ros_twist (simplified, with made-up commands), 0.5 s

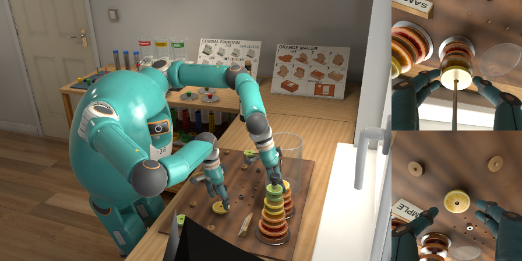R 386 -100 65, 13 12 -98, -69 72 0, 69, tips 0 -44 146, 12 42 147, -12 42 147. L 577 -32 122, 32 8 -94, -23 97 0, 60, tips 0 39 146, 12 -38 147, -12 -38 146. Base. Camera 743 -1146 880, -34 83 -44, 93 35 -6

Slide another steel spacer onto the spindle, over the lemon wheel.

right_twist: {linear: {x: 0.000, y: 0.000, z: 0.000}, angular: {x: 0.00, y: 0.00, z: 0.00}}
right_gripper: {position: 0.069}
right_thumb: {thumb_x: 0.000, thumb_y: 0.000, thumb_z: 0.000}
right_index: {index_x: 0.000, index_y: 0.000, index_z: 0.000}
right_middle: {middle_x: 0.000, middle_y: 0.000, middle_z: 0.000}
left_twist: {linear: {x: -0.005, y: 0.000, z: 0.009}, angular: {x: 0.00, y: 0.00, z: 0.00}}
left_gripper: {position: 0.070}
left_thumb: {thumb_x: 0.000, thumb_y: 0.006, thumb_z: 0.000}
left_index: {index_x: 0.000, index_y: -0.004, index_z: 0.000}
left_middle: {middle_x: 0.000, middle_y: -0.004, middle_z: 0.000}
cmd_vel: {linear: {x: 0.000, y: 0.000}, angular: {z: 0.000}}
